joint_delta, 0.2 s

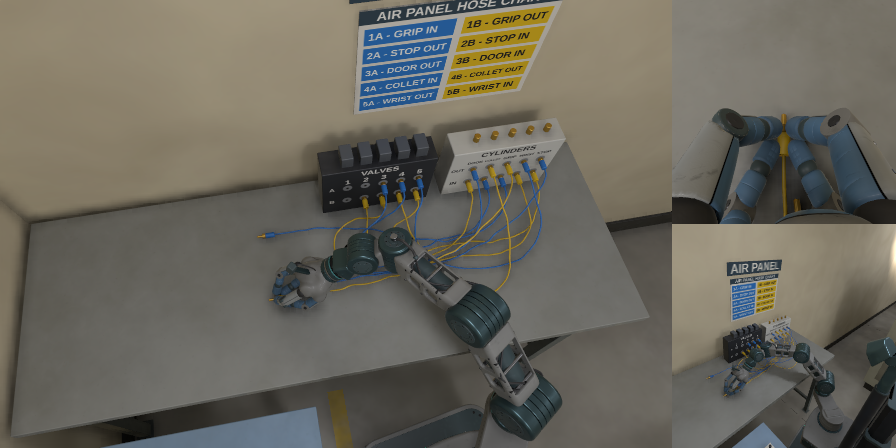R joints 42 -66 39 70 -46 31 117, 608 310 26, 12 72 -68, 61 -59 -52, 15, tips 0 -15 158, 16 0 157, 0 18 159, -18 0 159. Torso joints 381. Base. Camera 176 332 1226, 43 -16 -89, -33 -94 1

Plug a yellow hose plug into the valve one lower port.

R498501503499501500500485t500500500i500500500m500488494r512500494 B500500500
